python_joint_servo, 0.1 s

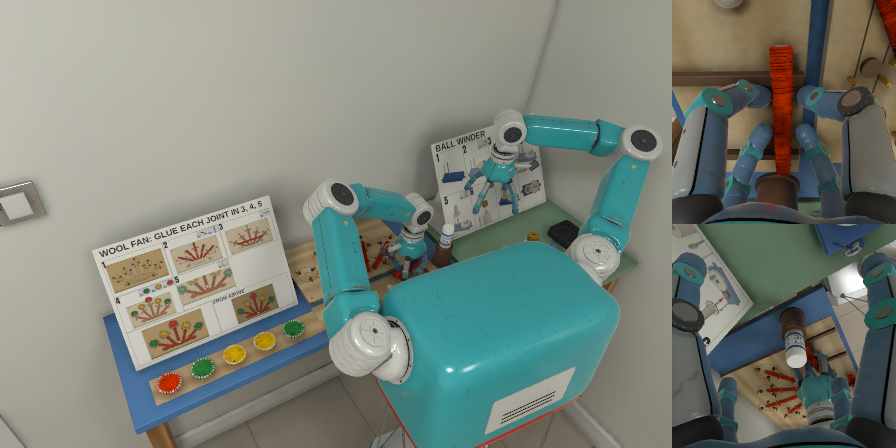R joints 112 81 -82 118 118 -92 -51, 378 -273 1019, -1 0 -100, -37 93 0, 126, tips 0 -73 123, 72 0 123, 0 72 123, -72 0 123. L joints 113 16 -101 88 -70 62 137, 397 -53 819, 0 -1 -100, 64 77 -1, 32, tips 0 23 124, 22 0 123, 0 -23 123, -23 0 124. Torso joints 337. Base. Camera -418 555 1834, 69 -32 -65, -41 -91 2
right.servo_j([1.957, 1.416, -1.433, 2.068, 2.063, -1.613, -0.889])
right.gripper.move(0.126)
right.move_thumb(0.000, -0.073, 0.123)
right.move_index(0.072, 0.000, 0.123)
right.move_middle(0.000, 0.072, 0.123)
right.move_ring(-0.072, 0.000, 0.123)
left.servo_j([1.966, 0.282, -1.766, 1.536, -1.214, 1.084, 2.388])
left.gripper.move(0.032)
left.move_thumb(0.000, 0.023, 0.124)
left.move_index(0.022, 0.000, 0.123)
left.move_middle(0.000, -0.023, 0.123)
left.move_ring(-0.023, 0.000, 0.124)
torso.move(0.337)
base.move(0.000, 0.000, 0.000)

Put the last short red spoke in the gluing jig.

left.servo_j([1.966, 0.282, -1.766, 1.537, -1.214, 1.084, 2.389])
left.gripper.move(0.026)
left.move_thumb(0.000, 0.018, 0.123)
left.move_index(0.018, 0.000, 0.123)
left.move_middle(0.000, -0.018, 0.123)
left.move_ring(-0.018, 0.000, 0.124)
